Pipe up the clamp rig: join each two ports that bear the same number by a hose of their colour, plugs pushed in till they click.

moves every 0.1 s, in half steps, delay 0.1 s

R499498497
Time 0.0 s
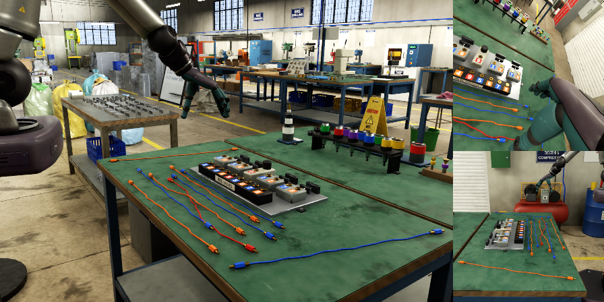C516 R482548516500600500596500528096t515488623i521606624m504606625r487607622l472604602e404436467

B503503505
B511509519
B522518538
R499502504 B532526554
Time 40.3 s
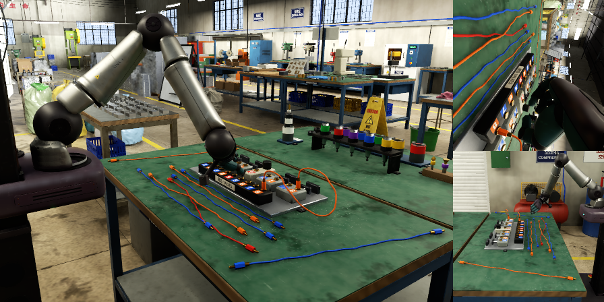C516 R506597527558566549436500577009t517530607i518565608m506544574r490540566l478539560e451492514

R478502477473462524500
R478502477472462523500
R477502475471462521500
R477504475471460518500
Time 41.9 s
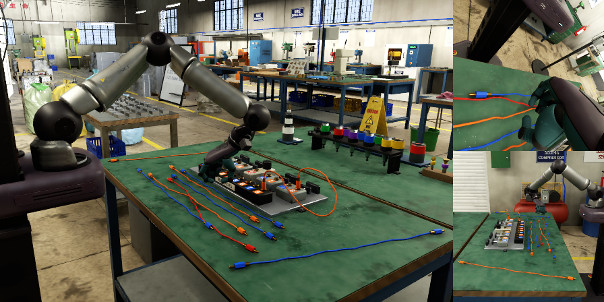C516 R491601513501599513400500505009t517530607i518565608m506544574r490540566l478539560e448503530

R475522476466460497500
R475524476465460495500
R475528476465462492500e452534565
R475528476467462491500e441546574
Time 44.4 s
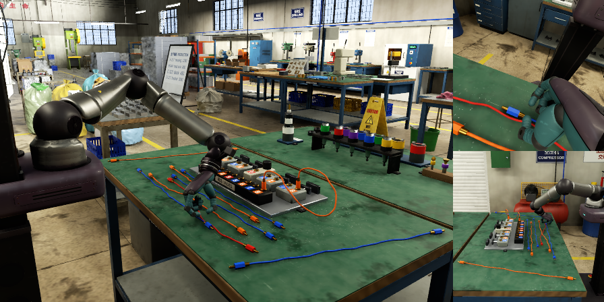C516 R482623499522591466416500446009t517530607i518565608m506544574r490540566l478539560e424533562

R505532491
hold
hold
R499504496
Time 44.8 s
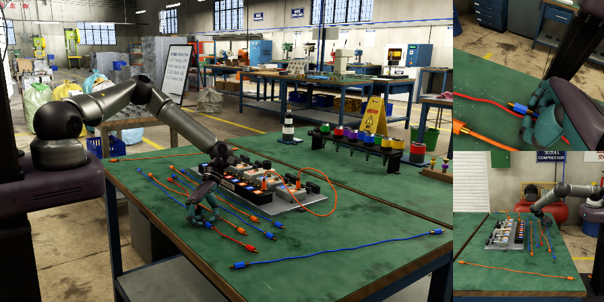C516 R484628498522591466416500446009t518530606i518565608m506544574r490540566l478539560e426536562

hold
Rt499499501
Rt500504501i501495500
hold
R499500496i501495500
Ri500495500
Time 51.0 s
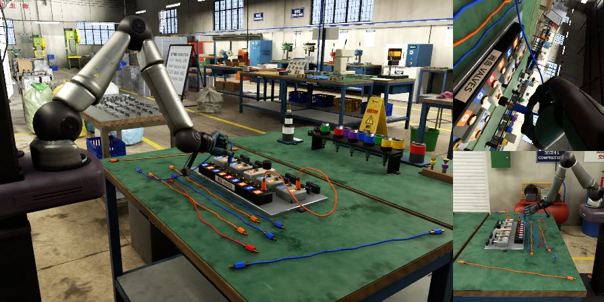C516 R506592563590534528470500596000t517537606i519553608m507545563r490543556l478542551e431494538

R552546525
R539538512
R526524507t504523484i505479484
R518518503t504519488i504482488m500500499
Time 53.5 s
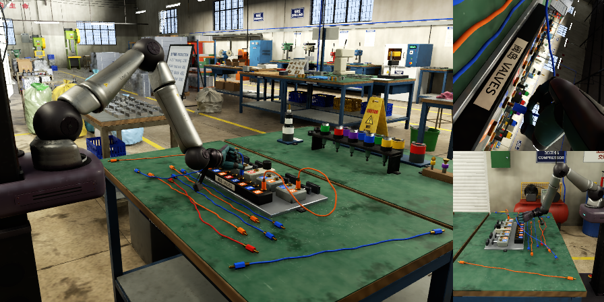C516 R514604566592532524474501597000t517537606i519553608m507545562r490544555l478542550e438507544

R494508487t503518489i504483488
Rt503520487i504481486
Rt504522485i505479484
Rt504524483i505478482
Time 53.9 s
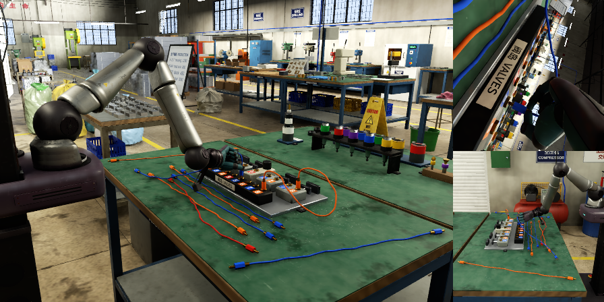C516 R514604565591533525474500597000t517537606i519554608m507545562r490544556l478542550e438507543

Rt504525482i506477481
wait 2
R494512492t505526480i507475479
R492516491t505527479i507475478
R494522489
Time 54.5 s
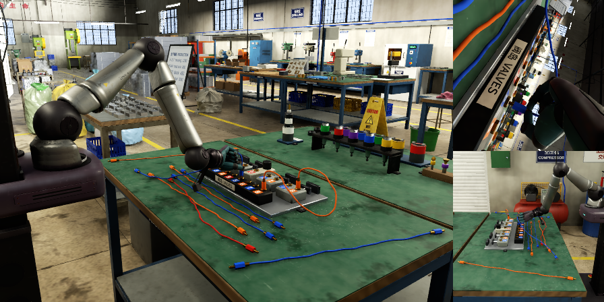C516 R514605565591533525474500597000t517538607i519554609m507545562r490544556l478542550e439507543

R497520490
R495524488
R495528488
R494530489
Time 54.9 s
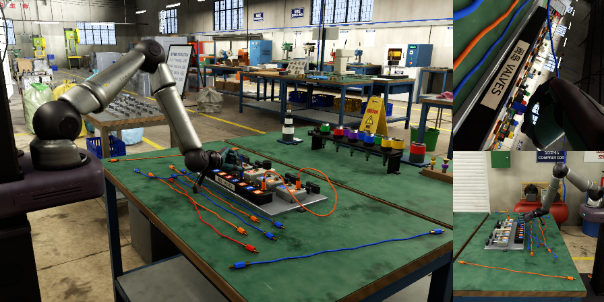C516 R514606564591532525474499596000t517539607i519555609m507545562r490544556l478542550e440508544

R491532489
R495526491
R497528490
R498528491
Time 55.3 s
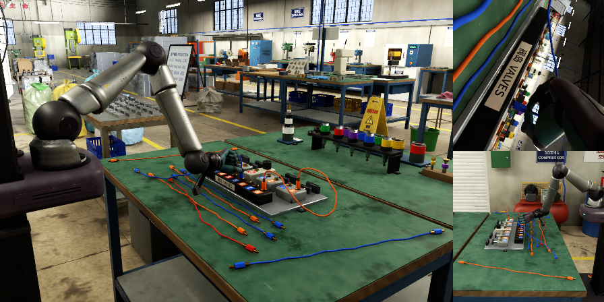C516 R514607564591532525474499597000t517539606i518555609m507545562r490544556l478542550e440509544

R499528493
hold
hold
hold
R496520495t504523482i506475480m500499501r500499501l500499501
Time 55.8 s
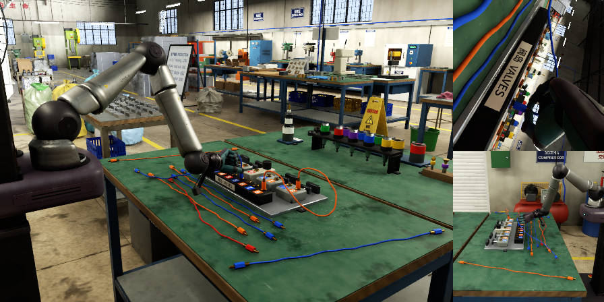C516 R514607564591532525474499597000t517539606i518556609m507545562r490544556l478542550e440510544

R495512497t502512492i503487490m500499505r500498504
R494506499t501497499i500502498m500499507r500497507l501497505
R494500499497500503500t501490501i499509499m500498507r500498508l501498508
R494498499t501489503i499509500m500500503
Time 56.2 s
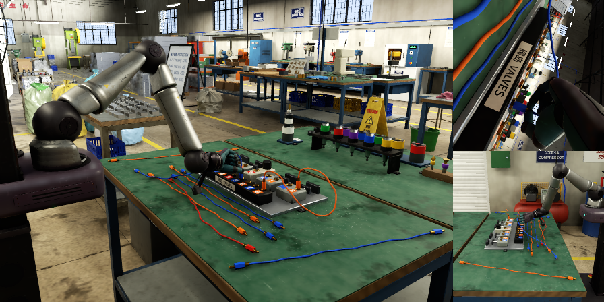C516 R514607564591534524474500597000t517536605i518558607m507544569r490540563l479539555e439508544

Rt501489503i499509501m500500502r500499503
Rt500497499i500503500m500500505r500500502
Rt500501498i500499500r500500501l500500501
hold
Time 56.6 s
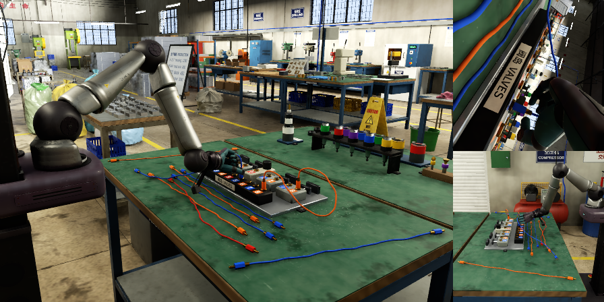C516 R513607564591534524474500597011t518528607i518565608m507543574r490540566l479539559e439508544

R499498498
R496498498
R482492494
R464484488
R450474484
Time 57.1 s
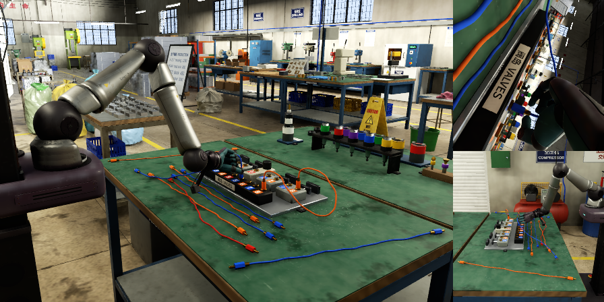C516 R511606564591534524474500597009t518529606i518564608m507543575r490540566l479539560e438507544

R439462483501500502500
R425448484501504504500
R411438490498508510500
R403446504495514519500
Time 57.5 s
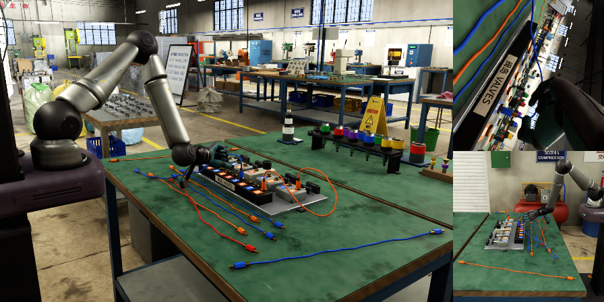C516 R502601562591535524475500597009t518529606i518564608m507543575r490540566l479539560e434501543

R406462520494522531500
R411482534495526538500
R419496540495528541500
R422502543496530542500
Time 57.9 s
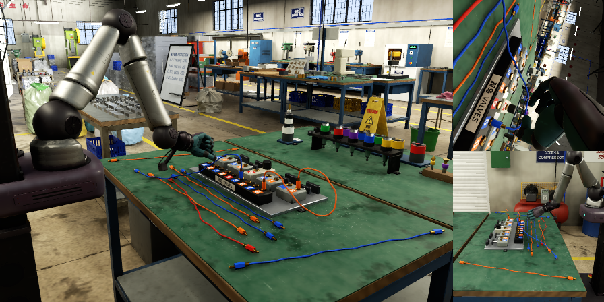C516 R487595566585551511487500599009t518529606i518564608m507543575r490540566l479539560e416484537

R425504544496530542500
R425502544499530542500
R425504544501530543500
R423504542504530543500
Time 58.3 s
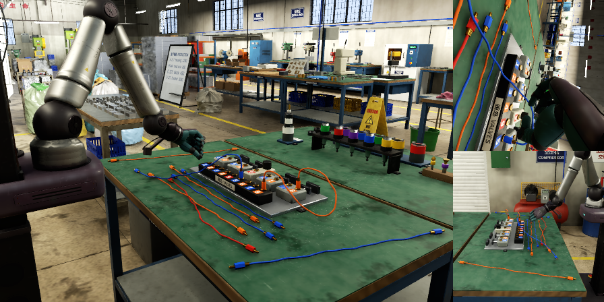C516 R475597572572569497504500600009t518529606i518564608m507543575r490540566l479539560e406478533

R423504542504530543500
R425502544506528542500
R425502544507528543500
R427504544509528542500
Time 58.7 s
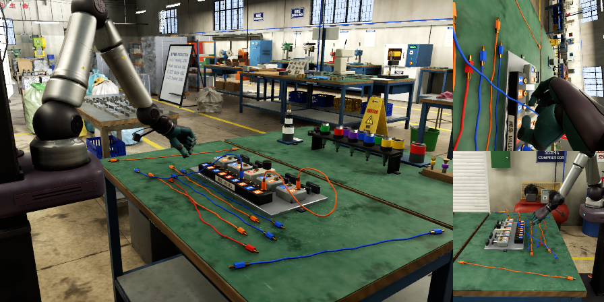C516 R464598578556582490518500598009t518529606i518564608m507543575r490540566l479539560e401476531

R426504542510530541500
R427504544512530540500
R426504542514530540500
R426504542517530540500
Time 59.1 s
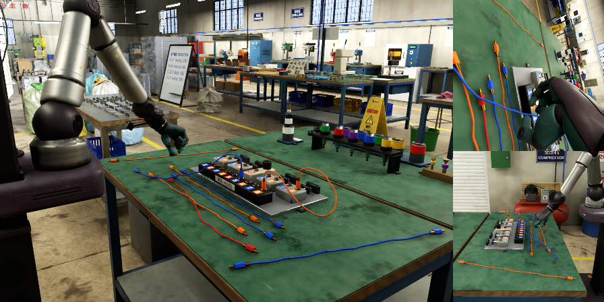C516 R451599586533594488535500594009t518529606i518564608m507543575r490540566l479539560e395475531

R428506541519530539500
R428508541519530539500
R428512541520528538500
R426518542522528536500
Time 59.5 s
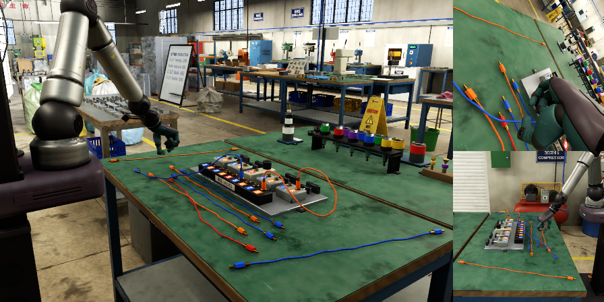C516 R439601593511599494550500587009t518529606i518564608m507543575r490540566l479539560e394476532

R426522542524530535500
R426526542524530535500
R425530541525530534500
R426532540527530533500
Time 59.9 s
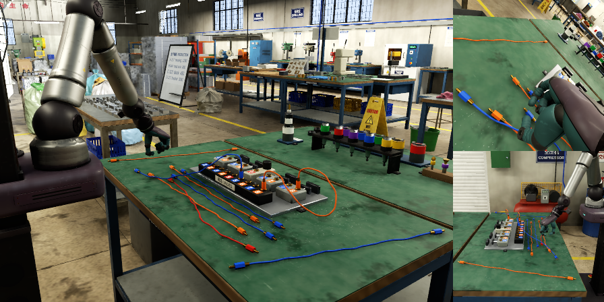C516 R427605601493600506563500578009t518529606i518564608m507543575r490540566l479539560e399477534

R426534540528530531500
R426540540530530530500
R426548540531528529500
R443560531526522523500
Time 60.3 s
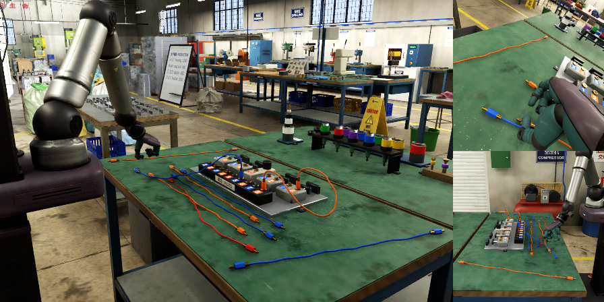C516 R415611608480595523574500567009t518529606i518564608m507543575r490540566l479539560e407483539

R460566520518514516500
R478552511
R490530503505504503500
hold
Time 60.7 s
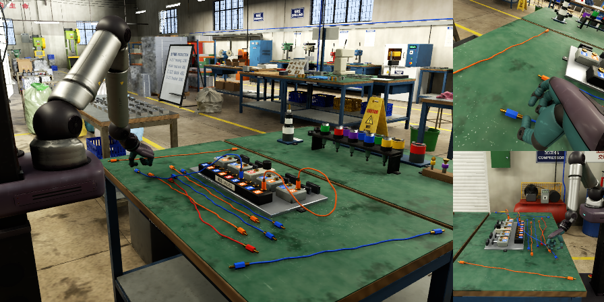C516 R410620611475591532579500562009t518529606i518564608m507543575r490540566l479539560e413492546

hold
hold
hold
R495520507495494497500
R490538513491490492500
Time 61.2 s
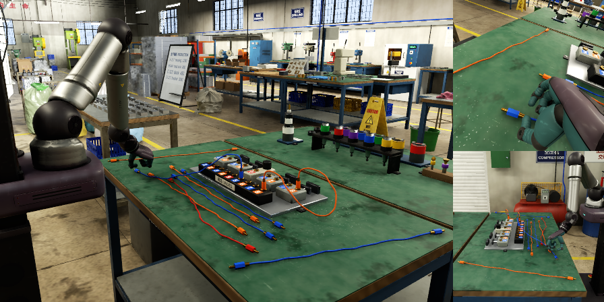C516 R410621612475592532579500562009t518529606i518564608m507543575r490540566l479539560e413492546

R489550514490490490500
R490546510492492494500
R495530504
R500516500
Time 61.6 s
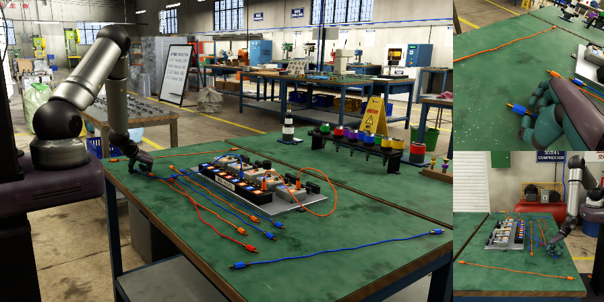C516 R408628614477594526576500566009t518529606i518564608m507543575r490540566l479539560e411498551

hold
hold
hold
Rt499504500i500495500
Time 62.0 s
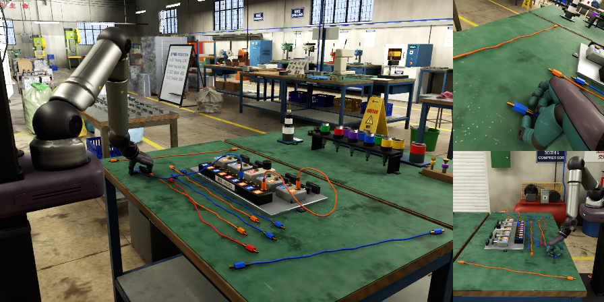C516 R408629614477594526575500566009t518529606i518564608m507543575r490540566l479539560e411498552

hold
Ri501495500
Rt500503500i501495500
Ri501495500
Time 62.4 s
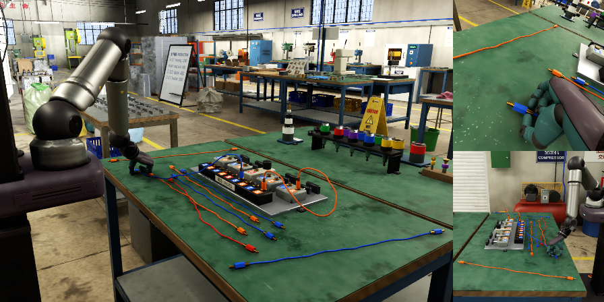C516 R408629614477594526575500566003t518533606i518559608m507543575r490540566l479539560e411498552

Rt500498500i500495500
Rt500498500i500499500
Rt500502499i500499499m500500498r500500499l500500499
Rt500504498i500499498m500500497r500500497l501500497
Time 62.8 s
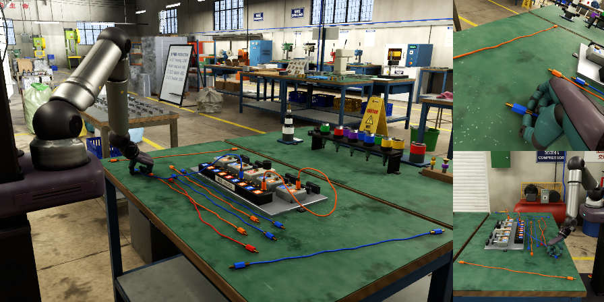C516 R408629614478594526575500566001t518533606i519555608m507543574r490540566l479539560e411498552

Rt500505499i500497499m500500497
Rm500500497r500500497l501500497
Rm500500497r500500497
Ri501496499m500500497r500500497l500500498
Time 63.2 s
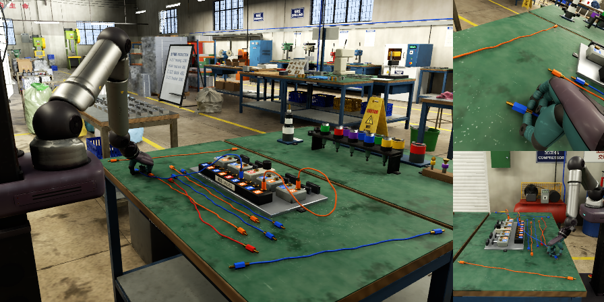C516 R408629614478594526575500566000t518535606i519555608m507543570r490540562l479539556e411498552

Ri501496498m500500497r500500497l500500498
hold
Rt500504498m500500497r500501498l500501498
hold
R497496497
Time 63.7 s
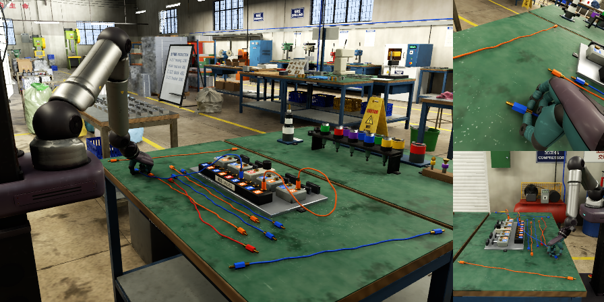C516 R408629614477594526575500566000t518535606i519555608m507543566r491541559l479540553e411498552

R497490497m500501499r499501499l500501499
R497482497
R500476497t500503499i500497499
R500474497t500502499m500500501r500501501l500500501
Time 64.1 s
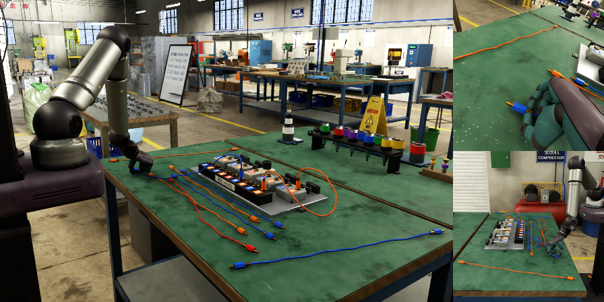C516 R408627614477594526575500566000t518535606i519555608m507544565r490541558l478541552e410497551

R500474497m500500502r500500502
R499478498l501499502
Rm500500502
hold
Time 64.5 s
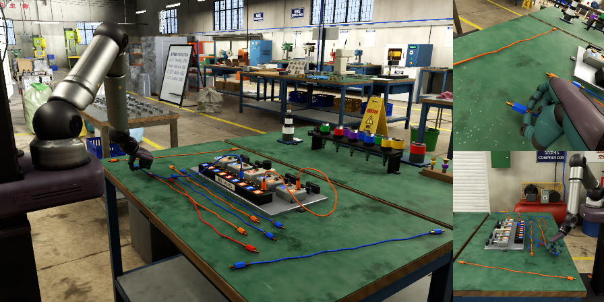C516 R408624614477594526575500566000t518535606i519555608m507544567r490541560l479540554e409494549

hold
hold
R513484497495494494500t500504498r500500501l500500501
R529470497487488487500t501507496i502493496
R546454499481480480500t501511494i502490494m500500499r500501499l500500499
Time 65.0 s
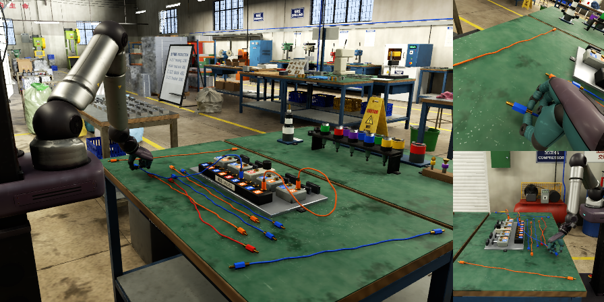C516 R408623614478594525575500566000t518535606i519555608m507544568r490541560l479540554e409494549

R557444497476476473500t501512493i502489493m500500497r500501497l500501498
R564436499473472470500t501512494i501489494
R567430500473472467500m500500497r500501497l500501498
R565428501475470466500t502513494i501489493m500501498l500501498
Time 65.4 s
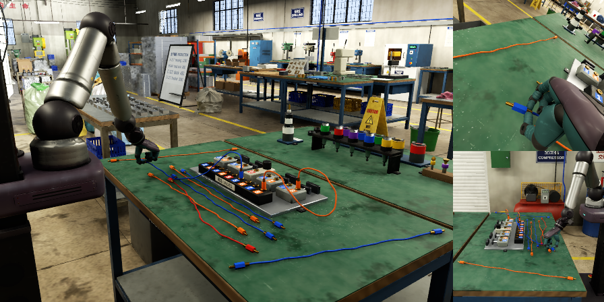C516 R418615613489599509565500576000t517536605i521553607m507544565r490542558l478541553e394486545

R565426501478470467500
R565426501476470465500t503515492i501487491
R567428500478470464500t504518489i502484489r500500499
R568430498480470462500t503516491i502485490m500500499
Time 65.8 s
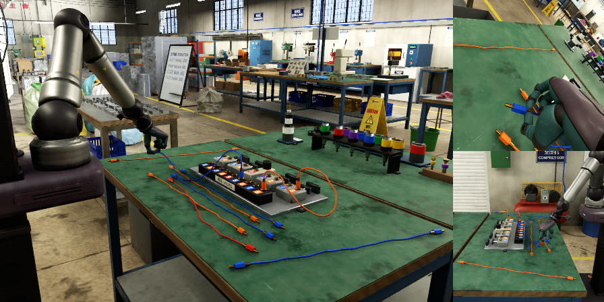C516 R428606613504600498554500584000t517537606i520553608m507545563r490543557l478542551e381486543

R568430498481470461500t503515492i503486491l500500499
R569432495483472460500t502512494i502489493
R570432497484472459500
R569434495487470459500
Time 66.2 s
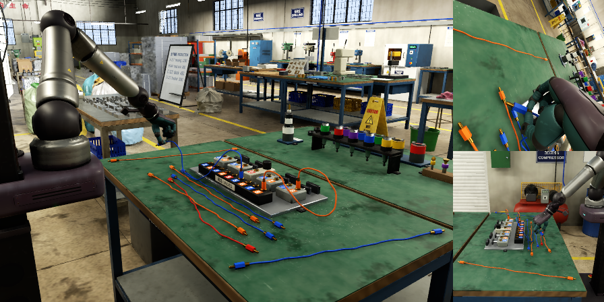C516 R440594613528595489538500593000t517537606i519553608m507545562r490543556l478542550e371487542

R571436496487470459500
R577442496489470458500
R586450497491470458500
R598464497493470457500
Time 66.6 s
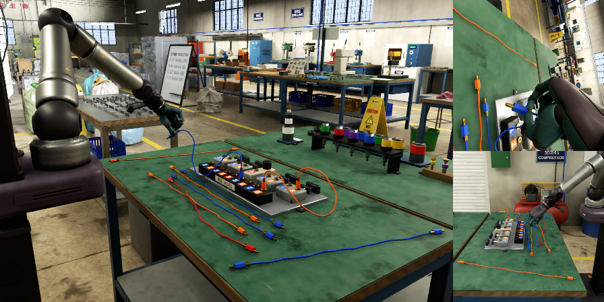C516 R453584612550586489522500597000t517537606i520553608m507545562r490543556l478542550e374485541

R607474495494470458500t503513493i502487492
R616484496496470457500t503516491i502485490
R620488495499470457500t503518489i503483488
R623492495501470458500t504521487i504481486
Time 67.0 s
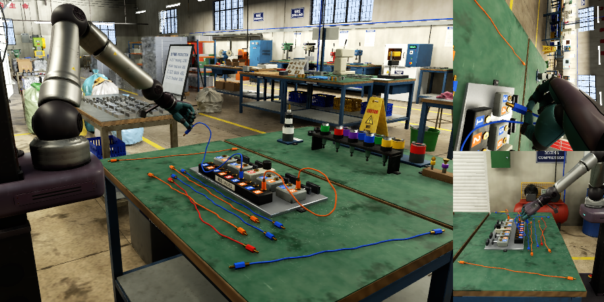C516 R470580612569572495507500600000t517537606i519553608m507545562r490543556l478542550e389483541

R623492495501470458500t504523485i504479484
R623494495504470458500t505525483i505478482
R623496495504470458500i505477482
R624508494507470458500
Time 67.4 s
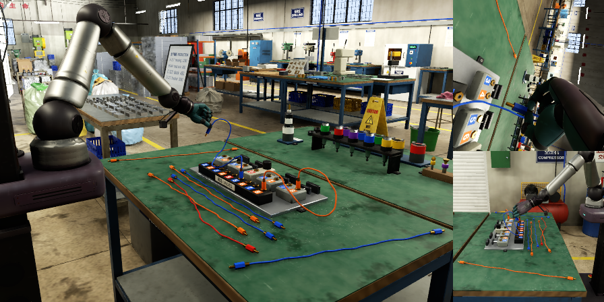C516 R487579612582557506493500600000t516537606i519553608m507545562r490543556l478542550e403483540

R623526495508472460500
R604562498507476471500
R581590501505484481500
R552596501
